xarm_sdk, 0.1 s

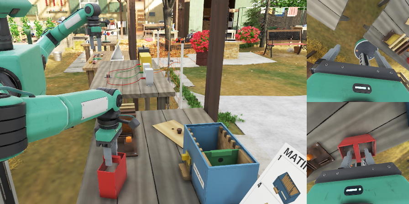R 415 -302 120, 0 0 -100, -40 -92 0, 40. L 382 461 381, 0 0 -100, 34 -94 0, 110. Base. Camera 410 -1004 576, 20 92 -35, 98 -21 -1
right.set_servo_cartesian([415.0, -302.1, 119.8, -179.8, 0.3, -23.7])
right.set_gripper_position(312)
left.set_servo_cartesian([381.9, 460.9, 381.4, 179.8, 0.1, 20.1])
left.set_gripper_position(850)
base.move(0.0, 0.0, 0.0)

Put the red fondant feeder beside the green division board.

right.set_servo_cartesian([415.2, -302.6, 120.1, -179.8, 0.3, -23.7])
right.set_gripper_position(3)
left.set_servo_cartesian([381.5, 460.8, 381.5, 179.9, 0.1, 20.1])
